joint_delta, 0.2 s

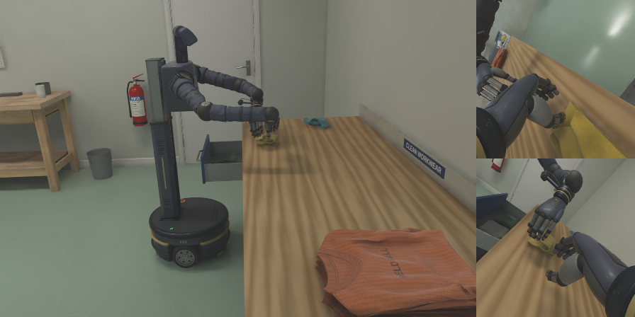R joints 57 57 -52 57 129 -92 -92, 535 -375 916, 1 37 -93, 4 93 37, 38, tips 15 20 124, 21 73 125, 4 74 125, -13 74 122, -28 76 109. L joints 75 -10 -85 66 85 -58 -40, 473 -239 878, 20 1 -98, 30 95 7, 42, tips 14 -19 124, 21 -75 125, 4 -75 125, -12 -76 122, -27 -78 109. Torso joints 665. Base. Camera 479 -2319 1490, -5 94 -34, 100 4 -4

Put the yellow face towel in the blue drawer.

R500500500501500500501499t500501500i500500500m500500500r500500500l500500500 L511552503536542524524501t500501500i500500500m500500500r500500500l500500500 B500500500
